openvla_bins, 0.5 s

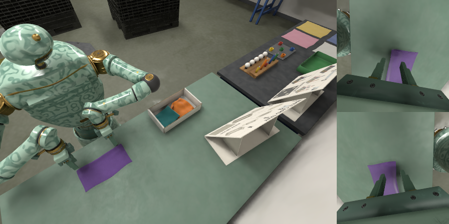R -455 251 738, 18 75 64, -58 -44 68, 40. L -291 152 808, 20 75 63, 58 43 -69, 40. Base. Camera 818, 0 -57 -82

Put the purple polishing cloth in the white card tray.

129 127 123 135 124 130 94 129 127 123 135 123 132 93 128 128 128
